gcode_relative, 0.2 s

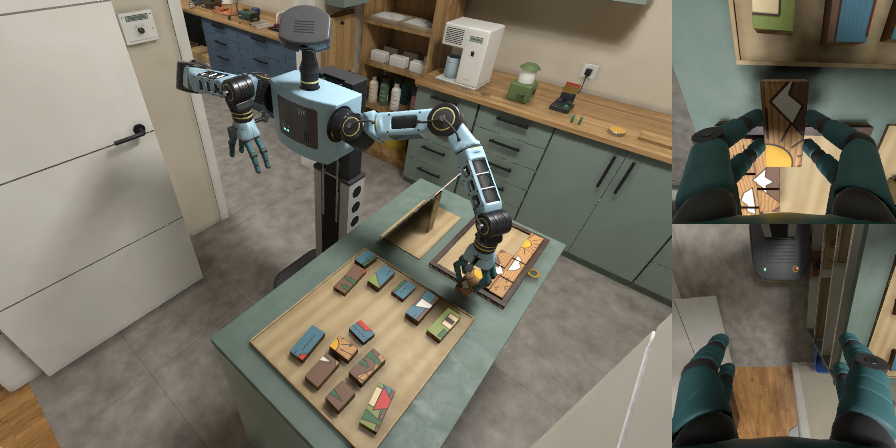R 348 29 1169, 0 0 -100, 0 100 0, 112, tips 19 -66 131, 19 66 131, -19 66 131, -19 -66 131. L 93 721 938, 0 0 -100, 1 -100 0, 39, tips 19 28 130, 19 -28 131, -19 -28 131, -19 28 131. Base. Camera 911 900 1787, -56 -50 -66, -68 74 2

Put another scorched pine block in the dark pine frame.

T1 G91 G1 X1.5 Y0.0 Z-0.4 A0.0 B0.1 C0.0 S111.7
T2 G91 G1 X1.2 Y0.0 Z-0.1 A0.0 B0.0 C0.0 S24.5
M100 (base) -16.2 0.0 0.0
